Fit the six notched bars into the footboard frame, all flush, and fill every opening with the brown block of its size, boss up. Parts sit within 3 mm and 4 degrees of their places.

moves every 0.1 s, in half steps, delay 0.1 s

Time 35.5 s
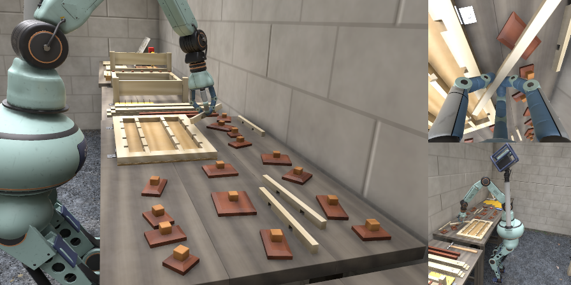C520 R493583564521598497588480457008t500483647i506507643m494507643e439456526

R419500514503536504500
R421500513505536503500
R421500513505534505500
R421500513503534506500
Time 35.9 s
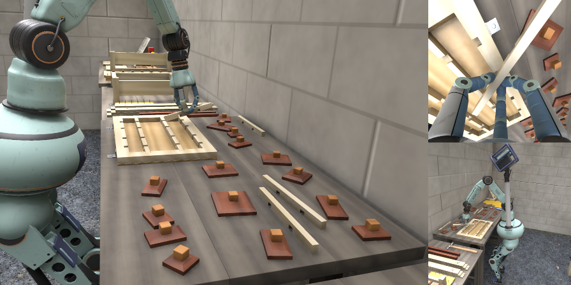C520 R476583566518598494574483435008t500483647i506507643m494507643e432452528

R421500513503536506500
R421502513503536506500
R421502512503536506500
R423504511503534506500
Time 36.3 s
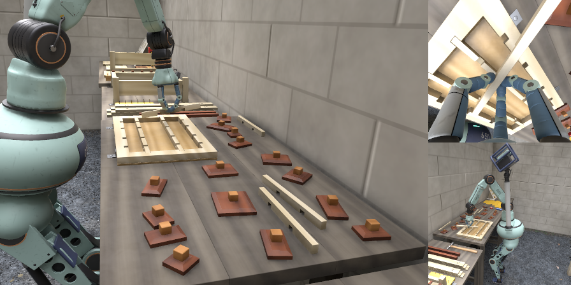C520 R458583569513599492555487418008t500483647i505507643m494507643e426449530

R431512512503532506500
R445522509503528504500
R464530505503518504500
R486528503502510502500
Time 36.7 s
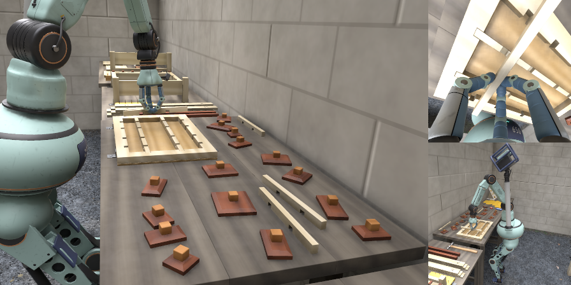C520 R443585570508599492534489407008t500483647i505507643m494507643e421449533

R498518500500504502500
hold
R500500500
hold
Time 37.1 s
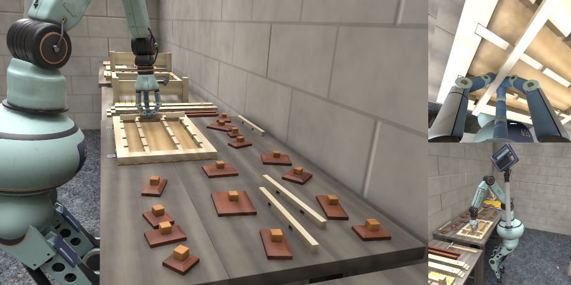C520 R441589571507599492530490405008t500483647i505507643m494507643e422451536

hold
Ri489488491m513488490
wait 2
R500502502502500500500
R500504502502500502500
R500510502
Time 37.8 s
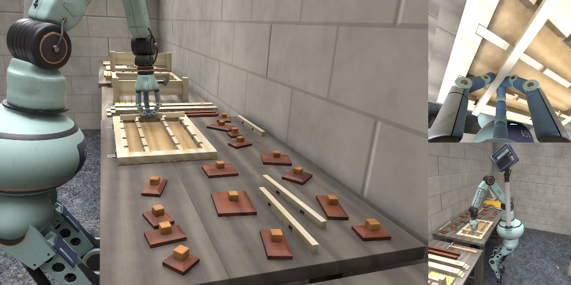C520 R441590571507600493530491405008t500483647i506507643m494507644e422451536

R500514500
R498512500
R496506499500500502500
R496504501i488489490m513489490
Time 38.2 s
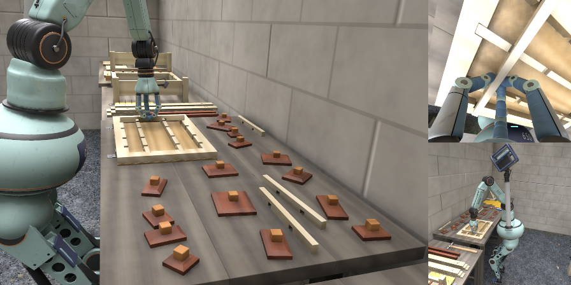C520 R441592571506600493531492405008t500483647i506507643m494507643e424453537

R498504502500500502500
R497504505500500502500
R499504504505500503500
R500504500511500504500
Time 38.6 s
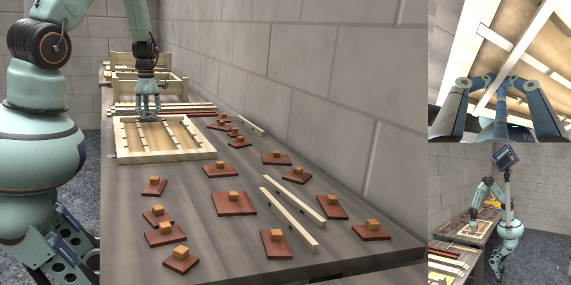C520 R441593572504600494531493405008t500484646i506508643m494508643e424453538

R499506496518500507500i487487489m513487489
R501510496520500506500
R501514496515500503500
R502516498509500502500
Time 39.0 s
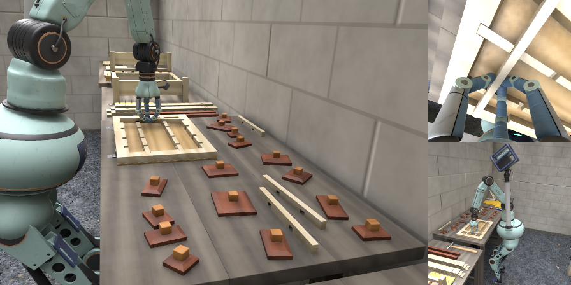C520 R441594571500600505530505405008t500484646i506508643m494508643e426452535

R502514500
R502510500
R500506500
hold
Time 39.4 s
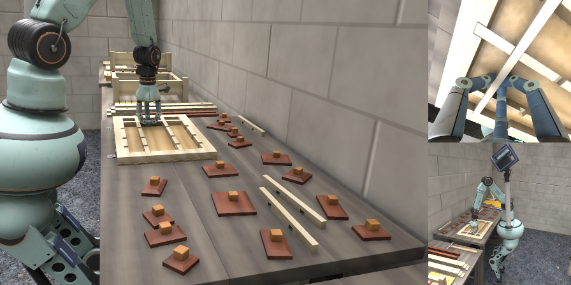C520 R441597571499600508530508405008t500484646i506508643m494508643e428454535

Rt500519490i486487489m514487489
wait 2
Rt500510496i493493495m508493495
Rt500499500i499500500m501500500
Rt500498500i502501500m498501500
Rt500496500i503502500m497502500
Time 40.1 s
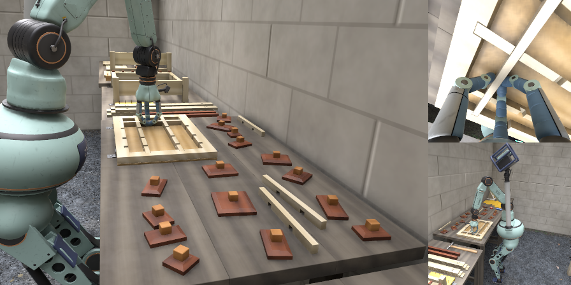C520 R441597571499600508530508405009t500483647i506508643m494508644e428454535

Ri503502500m497502500
hold
Ri503501501m496501501
Ri506500502m494500502
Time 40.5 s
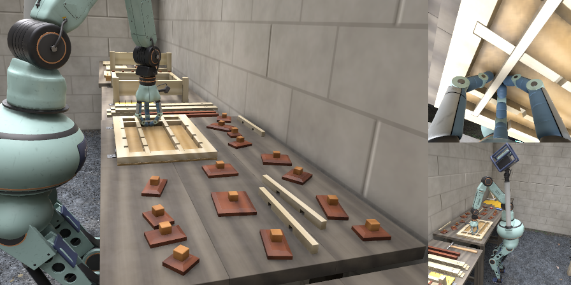C520 R441597571499600508530508405017t500479647i510511644m491511644e428454536

R500492500t500496500i510502502m490502502
R500480498i509502502m488502502
R502464500500498498500i507502502m488503502
R506452501500494498500i504501501m494501501
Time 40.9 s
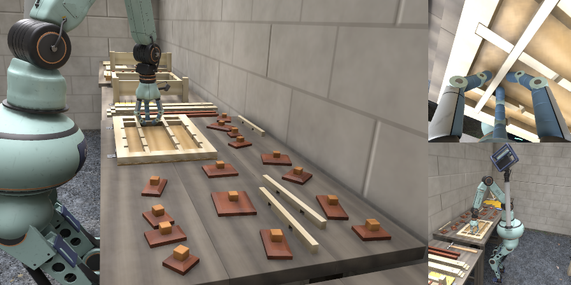C520 R441595571499600508530508405029t500476647i518512646m482512646e428453534

R523452504500486498500m499500500
R549462509501476496500m501500500
R568478513501468494500
R576492514501464494500
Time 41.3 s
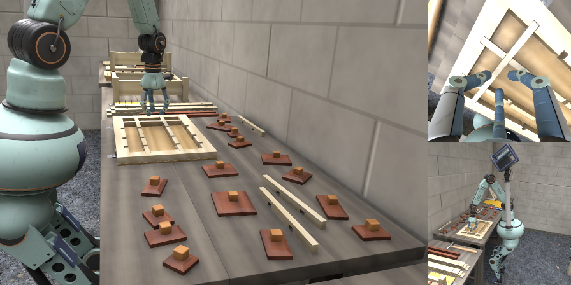C520 R446586572500600508540508409035t500475647i522513647m477513647e425448528

R578500513499464494500
R578500513498464492500
R578500513500464492500
R578500513500464492500
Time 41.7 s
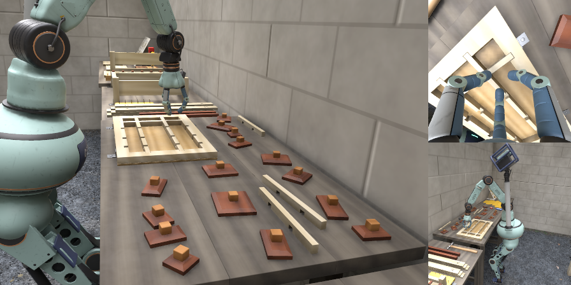C520 R465585576503600509566504425035t500475647i522513647m478513647e431452529

R578500513498464490500
R578500513498464490500
R576500514498464490500
R578500513496466491500
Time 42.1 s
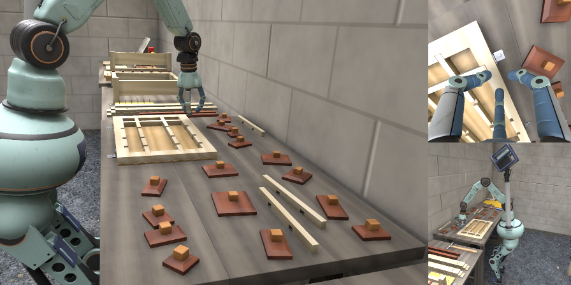C520 R482585579507599509584499446035t500475647i522513647m478513647e437457530

R578500515496464491500
R578500513496464493500
R578500513496466491500
R576500514496466491500
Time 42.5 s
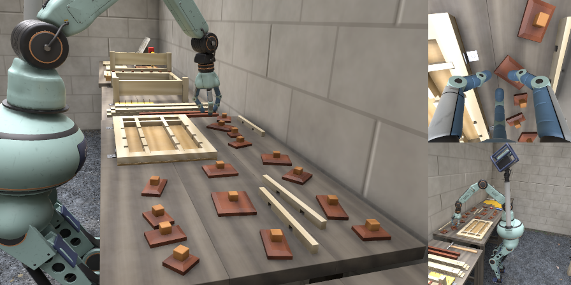C520 R497585582510599509594494468035t500475647i522513647m478513647e444464532

R576500514496466491500
R578500513494464491500
R578500513494466489500
R576500514494466489500
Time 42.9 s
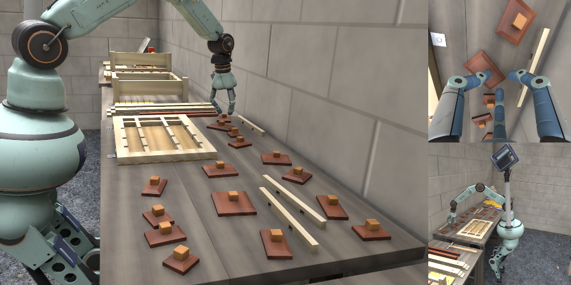C520 R516585585514599508599486497035t500475647i522513647m478513647e451473534

R576500514494466489500
R576500514494466491500
R567500511494470491500
R553502510495476493500
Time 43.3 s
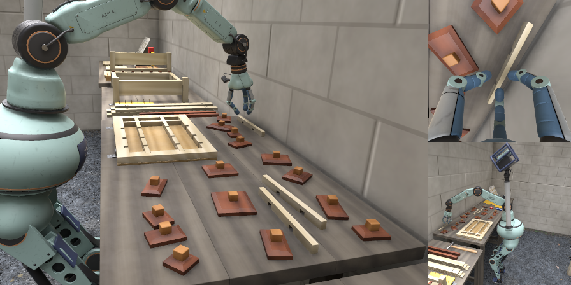C520 R531585588518598508596480520035t500475647i522513647m478513647e457485536

R532502508497486494500
R515502503
hold
hold
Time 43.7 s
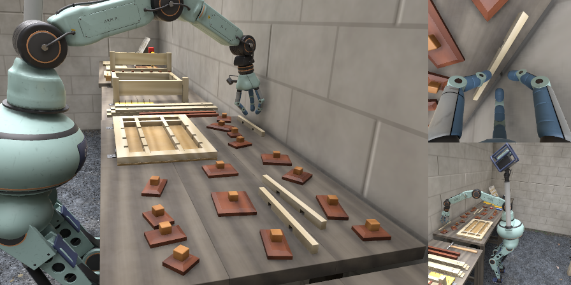C520 R539585590521597508592478532035t500475647i522513647m478513647e460493537

hold
hold
R499530504498498500500
R499560506
R501558504
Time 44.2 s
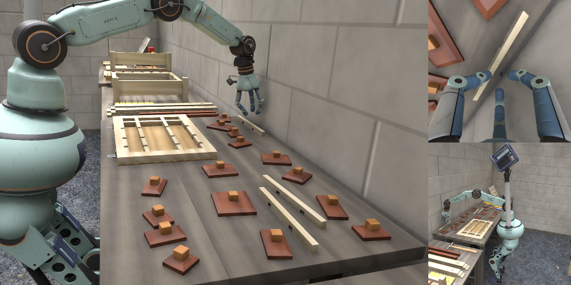C520 R539587590521597507592478532035t500475647i522513647m478513647e460494538

R500538502t500504500i497498500m504498500
R500524500t500506498i493496498m507496498
R500514500t500503500i497498500m503498500
R500506500t500506498i493496497m507496497
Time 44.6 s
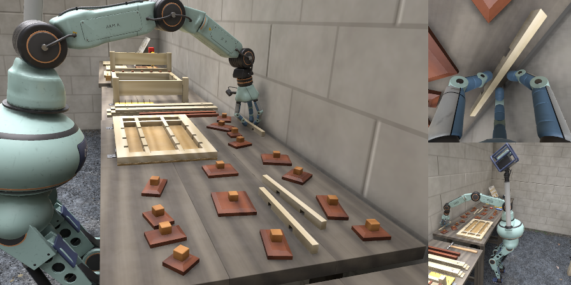C520 R539597591521598507592478532028t500478647i519511646m481511646e462500539

R500502500t500499501i501501501m499501501
Ri502501501
Ri498498501m502499501
hold
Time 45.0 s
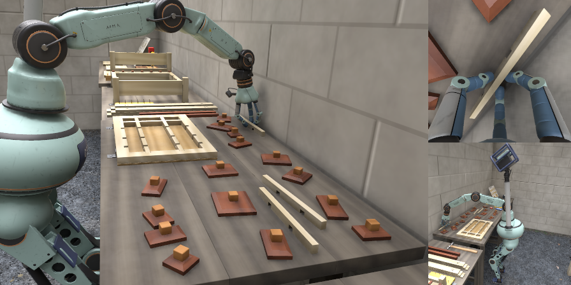C520 R539598591521597507592478532024t500479647i517510646m483510646e462501539

Ri496497500m504497500
Ri496498500m504497500
Rt500506498i494497497m505497497
Rt500516493i484490490m516491490
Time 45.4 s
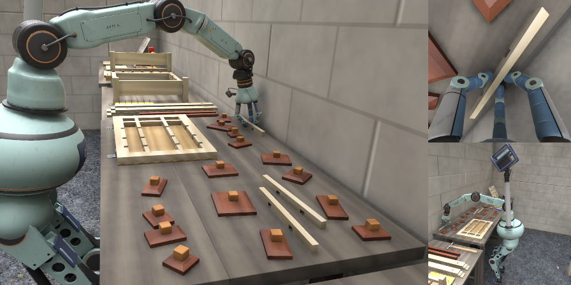C520 R539598591521597507592478532020t500478647i514508647m486508647e462501539

Rt500524487i476486481m524486481
Rt500524487i478485482m522485483
R500496500i480485483m520486484
R500486500
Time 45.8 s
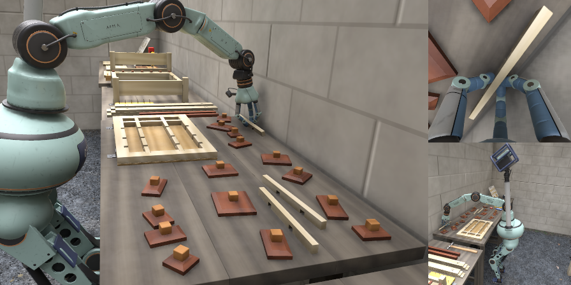C520 R539598591521597507592478532007t500482646i505507643m494507642e462501539

R500470500
R500454500
R500442500
R498442500
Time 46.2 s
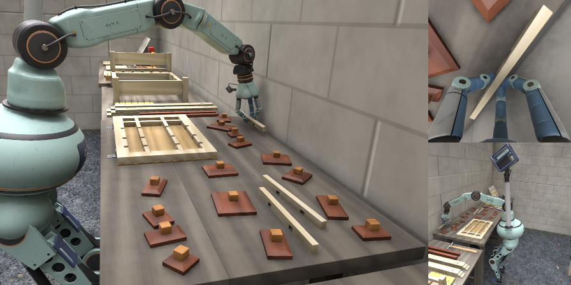C520 R539592591521597507592478532007t500482646i505507643m495507642e461497539

R498456500
R500480500
hold
hold
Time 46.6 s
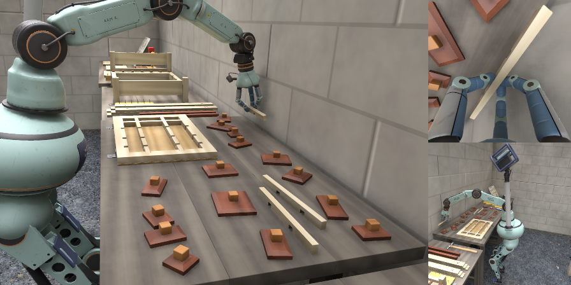C520 R539583591521597507592478533007t500482646i505507643m495507642e460492538

hold
R473500489496488499500
R445500478493476497500
R432498475491468498500
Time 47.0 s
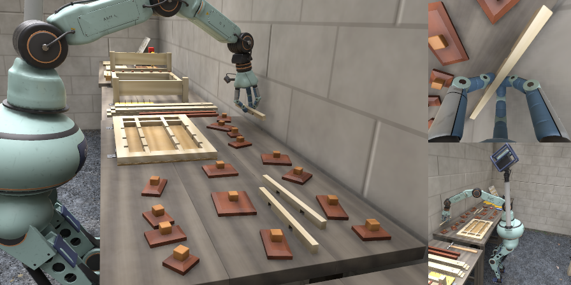C520 R537583590521598507591478536007t500482646i505507643m495507642e459489537

R429498473490466500500
R429500473490466500500
R429500473490466502500
R428500473488466502500
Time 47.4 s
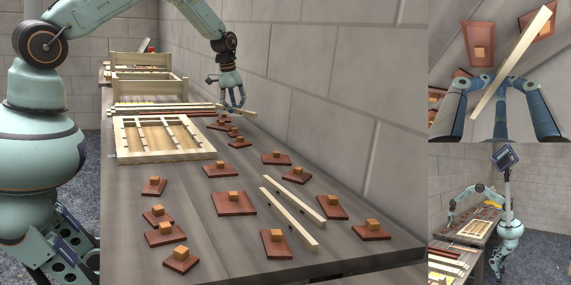C520 R520583583521598506576480561007t500482646i505507643m495507642e452474534

R429500473488468502500
R429500473488468502500
R429500473489468504500
R428498473489466504500
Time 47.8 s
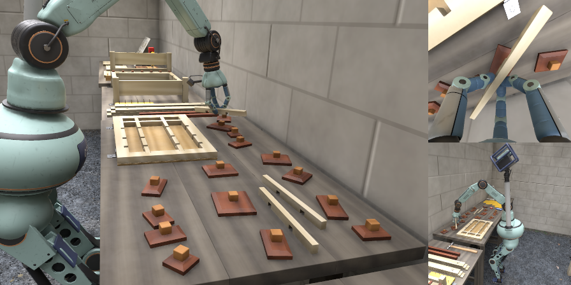C520 R504583577520598503559486580007t500482646i505507643m495507642e445464531

R429500473489466504500
R429500473489468506500
R430500475489468506500
R432500475487468507500
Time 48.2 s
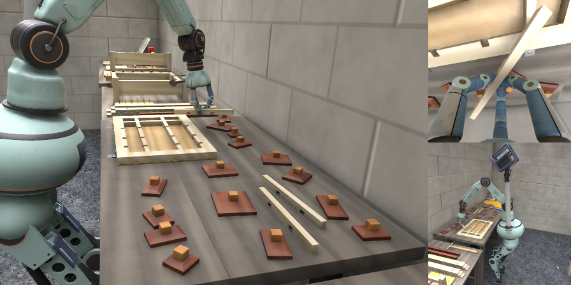C520 R489583571517599499537494593007t500482646i505507643m495507642e439457529

R429500473487468507500
R429500473487468507500
R429500473487468507500
R428500473487468509500
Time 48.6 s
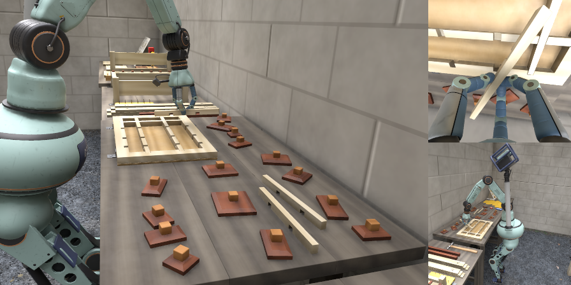C520 R474583564514599494513505599007t500482646i506507643m495507642e433452527

R429500473487470509500
R432502475487470509500
R432504475486470511500
R436514476486470511500
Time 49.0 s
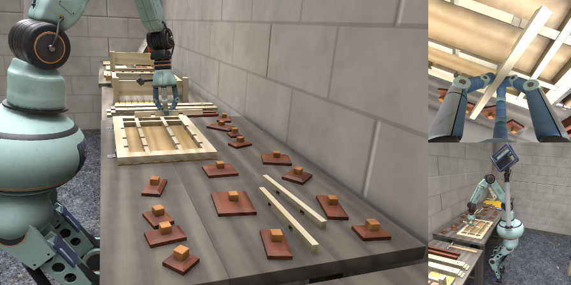C520 R458583558510599487489514598007t500482646i506507643m495507642e427448526

R445524480488472511500
R465532489491482508500
R485532495497492505500
R496520499498496502500
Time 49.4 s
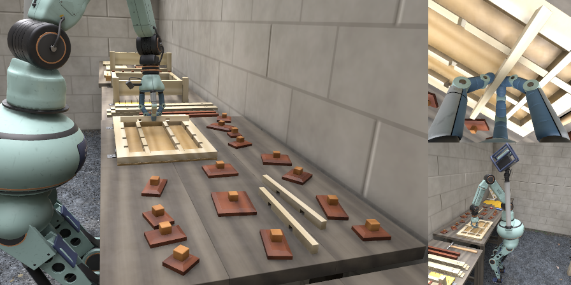C520 R448588554507598481472520594007t500482646i506507643m495507642e425449530

hold
hold
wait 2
R500502502
R501506504
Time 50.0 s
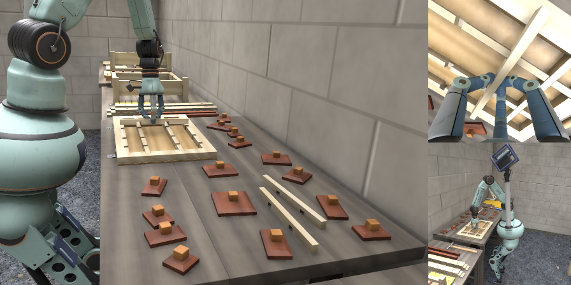C520 R448590554507598481471521593007t500482646i506507643m495507642e426451531

R501510504
R502512502
R504512501502500498500
R505508503
